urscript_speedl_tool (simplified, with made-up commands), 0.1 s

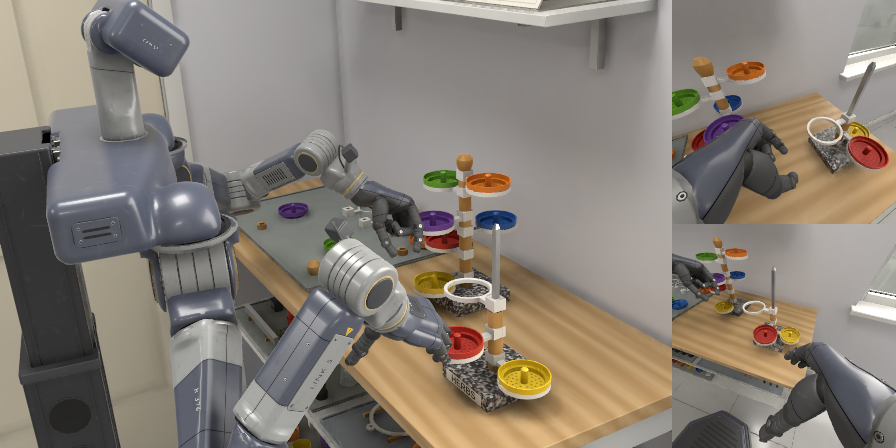R 38 559 922, -28 87 41, 90 8 43, 96, tips 15 -12 123, 21 106 124, 4 106 125, -13 107 122, -28 104 102. L 85 576 1300, 18 84 -51, -95 0 -32, 18, tips 15 -24 125, 15 -70 126, 7 -43 72, -10 -41 65, -22 -39 59. Base. Camera 1631, -3 37 93, 100 7 0

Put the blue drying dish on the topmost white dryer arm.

right: speedl(in_tool([0.000, 0.000, 0.000, 0.00, 0.00, 0.00]), a=5)
right: rq_move(0)
right: set_thumb([0.000, 0.000, 0.000])
right: set_index([0.000, 0.000, 0.000])
right: set_middle([0.000, 0.000, 0.000])
right: set_ring([0.000, 0.000, 0.000])
right: set_little([0.000, 0.000, 0.000])
left: speedl(in_tool([-0.192, 0.076, -0.100, -0.06, -0.05, 0.17]), a=5)
left: rq_move(212)
left: set_thumb([0.000, 0.000, 0.000])
left: set_index([0.000, 0.000, 0.000])
left: set_middle([0.000, 0.000, 0.000])
left: set_ring([0.000, 0.000, 0.000])
left: set_little([0.000, 0.000, 0.000])
set_base([0.000, 0.000, 0.00])
